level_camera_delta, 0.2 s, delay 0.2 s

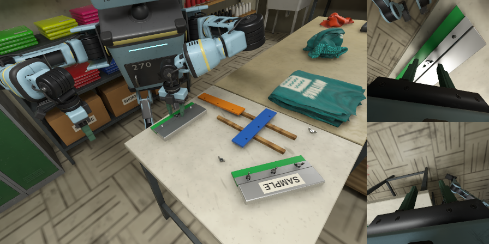R -394 444 475, 0 100 -1, -68 1 73, 55. L -87 522 648, -1 100 0, 93 1 -36, 47. Base. Camera 566, -7 67 74, 99 11 0

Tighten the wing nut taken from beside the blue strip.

R500500500 L500500500500396500500 B500500500
